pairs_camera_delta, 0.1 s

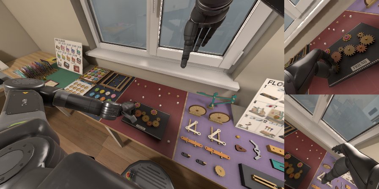R 142 -128 306, 3 68 74, 40 -68 61, 96, tips 15 -12 123, 21 106 124, 4 106 125, -13 107 122, -28 104 102. L -69 133 603, 3 67 74, -46 67 -59, 7, tips 15 -35 125, 24 -56 125, 6 -57 124, -10 -41 59, -21 -40 54. Camera 576, -3 -67 -74

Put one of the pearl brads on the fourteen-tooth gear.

R: position x=+0 y=+0 z=+0 | L: position x=+0 y=+0 z=+0 grip=-7 thumb thumb_x=+0 thumb_y=-2 thumb_z=+0 index index_x=-1 index_y=+0 index_z=-1 middle middle_x=+0 middle_y=+0 middle_z=+1 ring ring_x=+0 ring_y=+0 ring_z=+0 little little_x=+0 little_y=+1 little_z=+0
